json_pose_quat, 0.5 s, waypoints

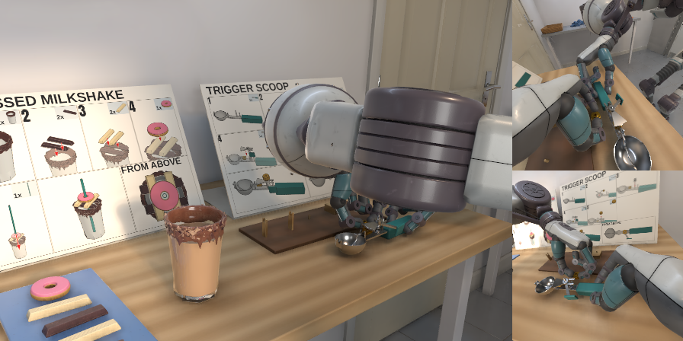R 679 134 22, 9 69 -72, 99 -13 -1, 8, tips 21 38 153, 24 77 155, 9 55 78. L 718 203 15, -40 6 -91, 9 100 2, 7, tips 24 -38 133, 27 -75 136, 9 -56 78. Camera 223 967 396, 70 -66 -29, -68 -73 2
{"right": {"position": [0.679, 0.134, 0.022], "rotation": [0.250, -0.699, -0.609, -0.279], "gripper": 0.008, "thumb": [0.021, 0.038, 0.153], "index": [0.024, 0.077, 0.155], "middle": [0.009, 0.055, 0.078]}, "left": {"position": [0.718, 0.203, 0.015], "rotation": [0.207, -0.042, -0.977, -0.022], "gripper": 0.007, "thumb": [0.024, -0.038, 0.133], "index": [0.027, -0.075, 0.136], "middle": [0.009, -0.056, 0.078]}}

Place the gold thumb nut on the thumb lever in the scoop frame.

{"right": {"position": [0.679, 0.134, 0.021], "rotation": [0.249, -0.701, -0.609, -0.276], "gripper": 0.000, "thumb": [0.025, 0.071, 0.140], "index": [0.030, 0.046, 0.141], "middle": [0.009, 0.055, 0.079]}, "left": {"position": [0.721, 0.221, 0.040], "rotation": [0.149, 0.041, -0.988, -0.008], "gripper": 0.000, "thumb": [0.024, -0.044, 0.131], "index": [0.027, -0.069, 0.132]}}
